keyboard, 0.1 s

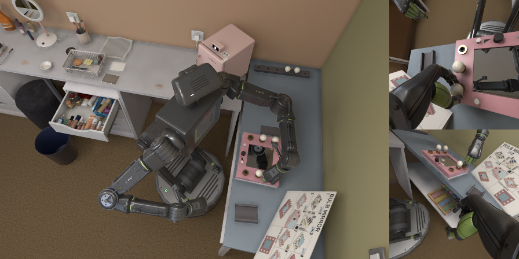R 14 1376 359, -3 96 27, 97 -3 22, 26, tips 15 18 124, 15 75 126, 6 43 74, -10 40 66, -21 39 59. L 400 1357 491, 34 93 15, 85 -37 38, 28, tips 16 -24 125, 24 -66 125, 6 -67 125, -10 -42 56, -22 -41 51. Base. Camera 1441, 0 87 49, 100 0 0

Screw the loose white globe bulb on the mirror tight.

R> x1 L> x15
